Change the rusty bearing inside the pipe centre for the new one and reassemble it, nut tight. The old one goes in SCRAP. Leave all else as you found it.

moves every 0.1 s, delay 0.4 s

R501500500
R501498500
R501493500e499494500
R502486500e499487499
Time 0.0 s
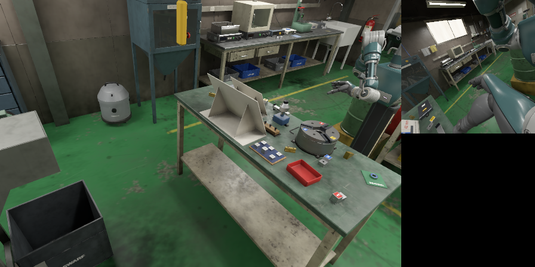C535 R705637579429544555554485582096t515488623i521606624m504606625r487607622l472604602e740569588

R502481500e499481499
R502477500e500479500
R501473500e500477502
R501474500e500477502
R501477501e499479500
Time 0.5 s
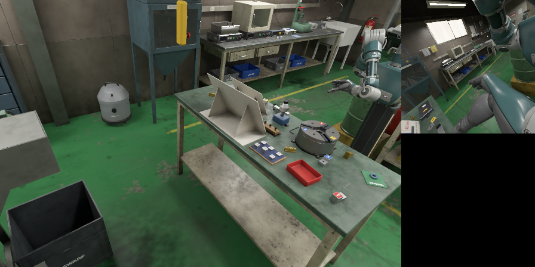C535 R705631579429544555554485582096t515488623i521606624m504606625r487607622l472604602e740564588

R501479500e499480499
R501479500e499480499
R501478500e499480499
R501478500e499480500
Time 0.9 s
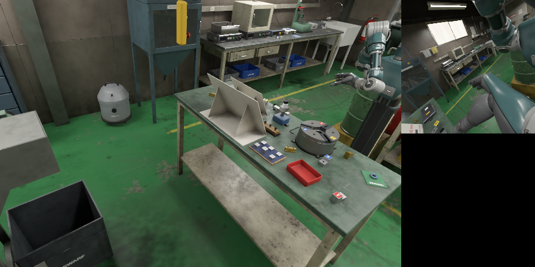C535 R705622579429544555554485583096t515488623i521606624m504606625r487607622l472604602e741554589

R501479500e499480500
R502479500e499480499
R502479500e499480499
R502479500e499480499
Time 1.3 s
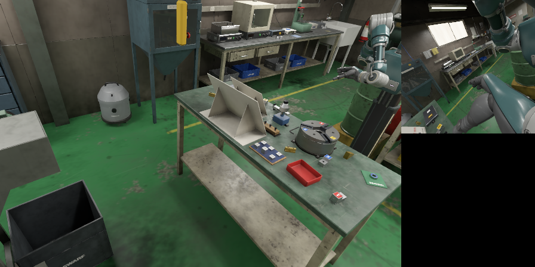C535 R705612579429544555554484582096t515488623i521606624m504606625r487607622l472604602e741545589

R501479501e499480499
R501481501e499481498
R501485500e498484497
Re498491497
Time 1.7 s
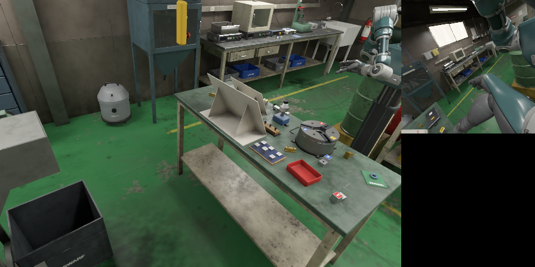C535 R705604579429544555554484582096t515488623i521606624m504606625r487607622l472604602e741536589

hold
R502499500
hold
hold
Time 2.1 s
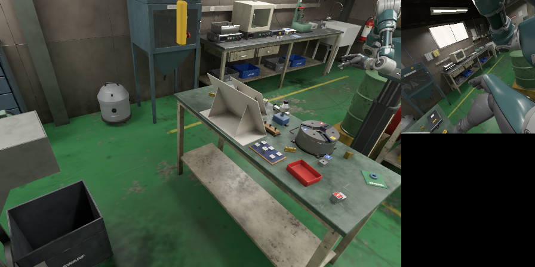C535 R705596579429544555554484582096t515488623i521606624m504606625r487607622l472604602e740529588

R501499500
B503499500
B509497501
B519495501
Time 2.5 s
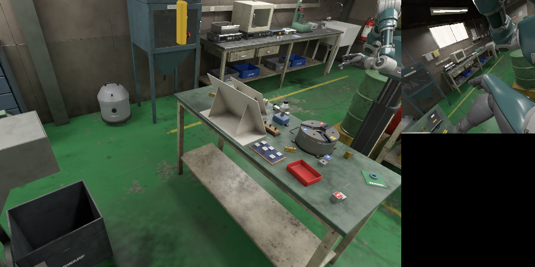C535 R705596579429544555554484582096t515488623i521606624m504606625r487607622l472604602e740529588

B528492502
B537489502
B543487502
B547487502
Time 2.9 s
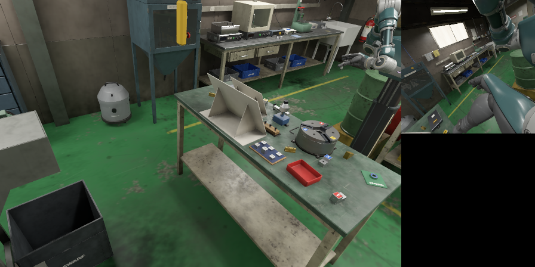C535 R703596579429544555554485583096t515488623i521606624m504606625r487607622l472604602e737529587

B549486503
B549486503
B547487503
B543488502
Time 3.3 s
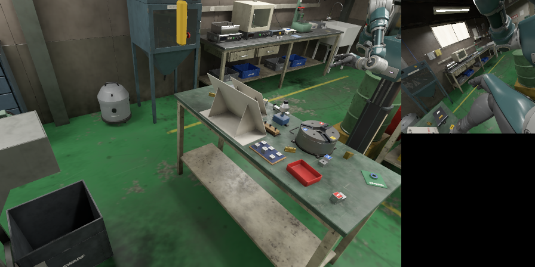C535 R686596575429544555554484583096t515488623i521606624m504606625r487607622l472604602e719529584

B538489502
B531491502
B522494502
B513496501
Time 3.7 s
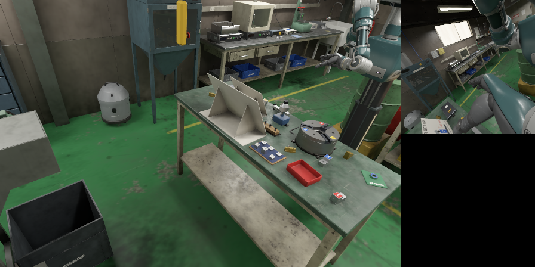C535 R665597570428544554553484583096t515488623i521606624m504606625r487607622l472604602e699529579

hold
hold
hold
hold
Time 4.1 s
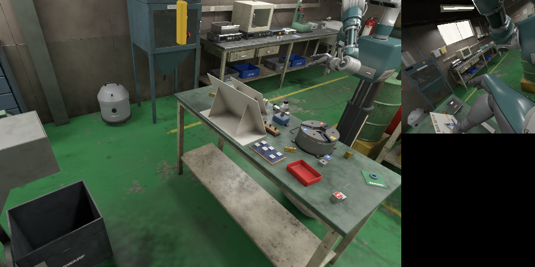C535 R652597567428544554553484584096t515488623i521606624m504606625r487607622l472604602e688528577

hold
hold
hold
hold
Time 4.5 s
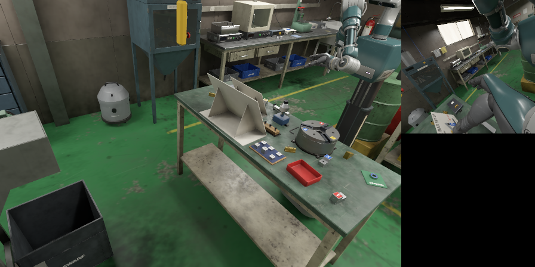C535 R653596567428544554553485584096t515488623i521606624m504606625r487607622l472604602e688529577

hold
hold
R501500500i501500500r500487501l500497502
Ri502500500m501500500r500460494l502476507
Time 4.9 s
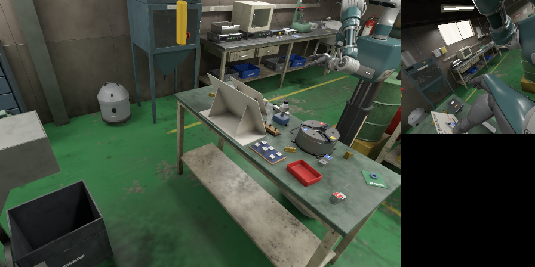C535 R652596567428544554553484584096t515488623i521606624m504606625r487607622l472604602e688529577

Ri502500500m502500500r502440468l506444494
Rm502500500r503452451l507441464
Rr502478455l504465454
Rr501496477l501493469
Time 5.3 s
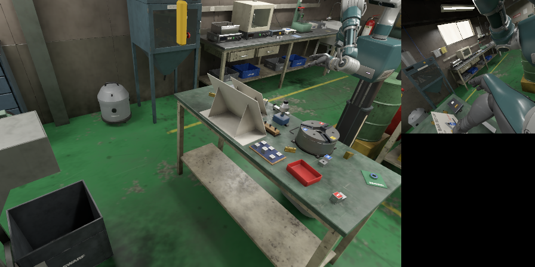C535 R652596567428544554553484584096t515488623i522605624m504606625r487587622l472596606e688529577

Rl500501487
Rt500501500i500497501m500499500r500500497
R501498500t500506501i500490501m500493500
R501496500t500511501i500486501m500488500
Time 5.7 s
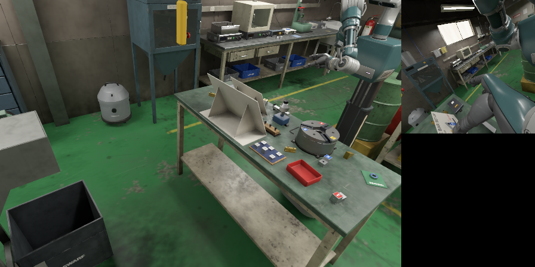C535 R652596567428544554553484584096t515488623i523606624m506606625r490540568l478538563e688529577

Rt500515501i501488500m500488500
Rt500513500i501490500m500488500
Rt500512500i500489500m500488500
Rt500513500i500489500m500488500
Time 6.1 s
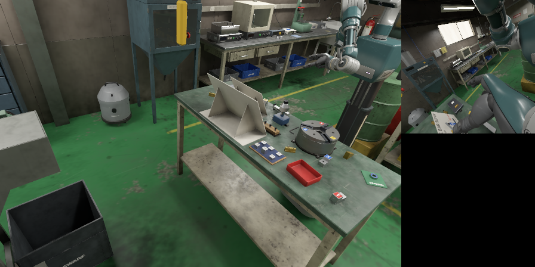C535 R652596567428544554553484584088t515494624i523595626m506599625r490540566l479539560e688529577

Rt500512500i500490500m500488500
Rt500503500i500495500m500495500
R502499500t500502500i500497500m500495500
R503499501t500499500i500498500m500499500
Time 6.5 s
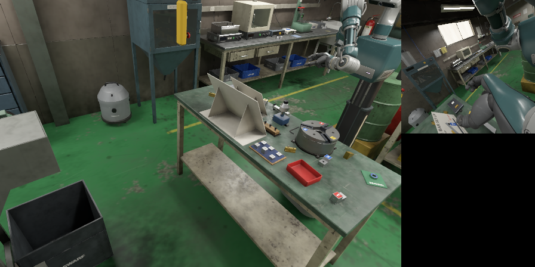C535 R652595567428544554553484584056t515511624i524581626m506583625r490540566l479539560e688528577

R503499501t501517497i499491498m500491498r500501499l500501498
Rt500502500i500499500m500499500r500501500l500500499
Rt500499500i500502500
Rr500500501
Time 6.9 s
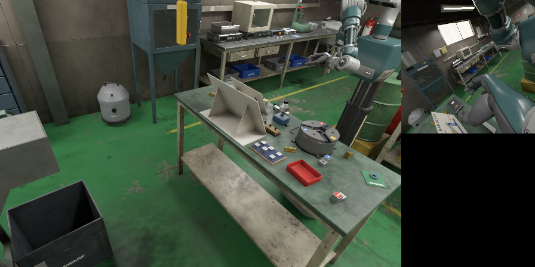C535 R653595567428544554553484584043t515517624i524574626m506576625r490540566l478539560e688528577

hold
R501500500
R499501500498500502500
R497502500497499504500
